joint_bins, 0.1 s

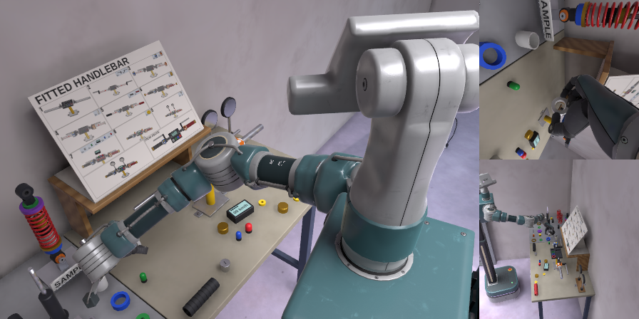R joints 75 15 -106 71 38 -97 53, 606 -147 135, -23 -75 -62, 97 -16 -18, 20, tips 17 22 107, 17 70 107, 6 44 68, -10 41 60, -21 40 55. Torso joints 769. Base. Camera 45 302 924, 38 -68 -62, -89 -46 -3

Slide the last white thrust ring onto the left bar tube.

128 124 125 116 126 131 122 13 128 128 128 128 128 128 128 128 128 128 128 128 128 128 128 128 128 128 128
